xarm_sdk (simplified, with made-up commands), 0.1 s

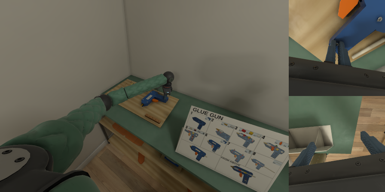R 645 -560 1167, 0 0 -100, 0 -100 0, 110. L 867 98 856, 0 0 -100, 93 38 0, 8. Base. Head 20 40. Camera 143 24 1480, 71 26 -65, 34 -94 -1
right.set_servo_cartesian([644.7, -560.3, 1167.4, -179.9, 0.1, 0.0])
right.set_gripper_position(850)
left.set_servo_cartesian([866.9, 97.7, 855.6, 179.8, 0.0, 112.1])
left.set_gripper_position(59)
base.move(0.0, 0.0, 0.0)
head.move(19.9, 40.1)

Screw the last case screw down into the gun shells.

right.set_servo_cartesian([644.7, -560.4, 1167.4, -180.0, 0.1, 0.0])
left.set_servo_cartesian([867.6, 97.7, 856.1, 179.9, 0.0, 84.6])
left.set_gripper_position(37)
